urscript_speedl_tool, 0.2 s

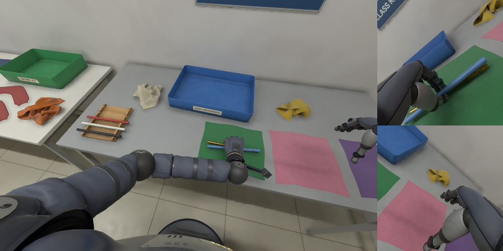R 505 417 254, 0 100 0, 22 0 98, 96, tips 15 -12 123, 21 106 124, 4 106 125, -13 107 122, -28 104 102. L 212 621 352, 10 91 41, -21 42 -88, 8, tips 15 -33 125, 20 -56 126, 4 -55 125, -13 -52 122, -28 -52 109. Base. Head 10 52. Camera 649, 0 79 61, 100 0 0

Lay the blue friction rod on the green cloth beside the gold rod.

speedl(in_tool([0.000, 0.000, 0.000, 0.00, 0.00, 0.00]), a=5) # right
rq_move(0) # right
set_thumb([0.000, 0.000, 0.000]) # right
set_index([0.000, 0.000, 0.000]) # right
set_middle([0.000, 0.000, 0.000]) # right
set_ring([0.000, 0.000, 0.000]) # right
set_little([0.000, 0.000, 0.000]) # right
speedl(in_tool([0.001, 0.006, 0.011, 0.00, 0.00, 0.00]), a=5) # left
rq_move(255) # left
set_thumb([0.000, 0.000, 0.000]) # left
set_index([0.000, 0.000, 0.000]) # left
set_middle([0.002, -0.009, 0.006]) # left
set_ring([0.003, 0.007, -0.008]) # left
set_little([0.000, 0.000, 0.000]) # left
set_base([0.000, 0.000, 0.00])
set_head([0.00, 0.00])
